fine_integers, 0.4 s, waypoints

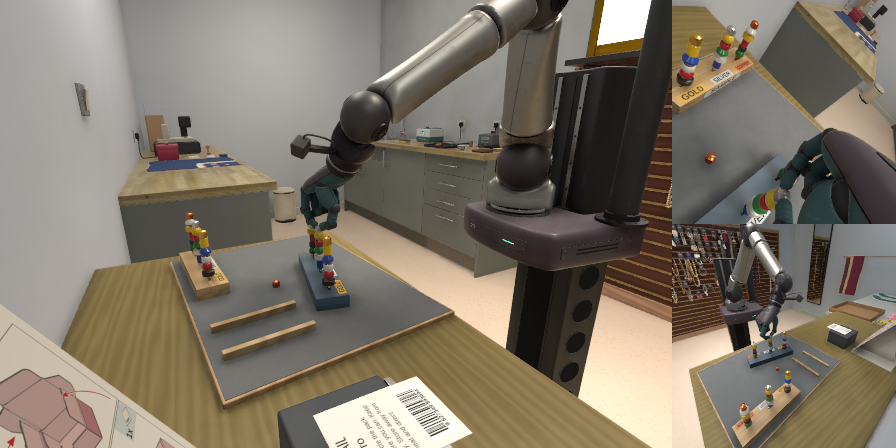R 552 30 120, 0 0 -100, 35 -94 0, 2, tips 15 34 107, 19 57 109, 7 45 63, -10 43 56, -22 42 51. Base. Camera 704 667 334, -27 -92 -30, -96 29 -2
55204,3039,11991,30896,5538,30,250,1492,3368,10726,1870,5696,10885,661,4539,6267,-993,4293,5620,-2181,4153,5072,0,0,0

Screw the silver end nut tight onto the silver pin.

55077,2933,11922,31266,2697,0,0,2248,5715,9079,2429,3346,9001,663,4499,6264,-1009,4276,5603,-2125,4111,5147,-2,-7,0
